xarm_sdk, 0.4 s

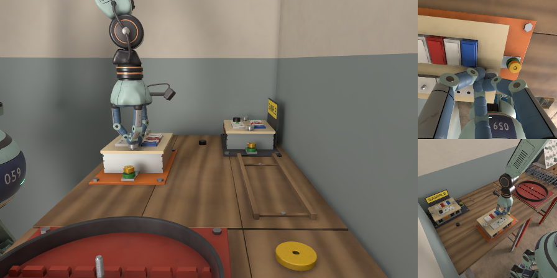R 344 34 79, 0 1 -100, -50 -87 -1, 8, tips 0 -12 147, -9 3 136, -8 -11 142. Base. Camera 464 -718 271, 8 97 -24, 100 -8 0
arm.set_servo_cartesian([344.5, 34.2, 79.3, -179.6, 0.1, -29.7])
arm.set_gripper_position(45)
arm.move_thumb(0.0, -12.3, 146.9)
arm.move_index(-8.9, 3.0, 136.1)
arm.move_middle(-8.1, -11.2, 141.8)
base.move(0.0, 0.0, 0.0)

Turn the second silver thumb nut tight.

arm.set_servo_cartesian([343.5, 29.6, 77.1, -180.1, 0.4, -32.5])
arm.set_gripper_position(0)
arm.move_thumb(0.0, -9.8, 145.2)
arm.move_index(6.6, 4.1, 144.7)
arm.move_middle(-6.3, 3.8, 144.9)
base.move(-0.1, 0.2, 0.0)
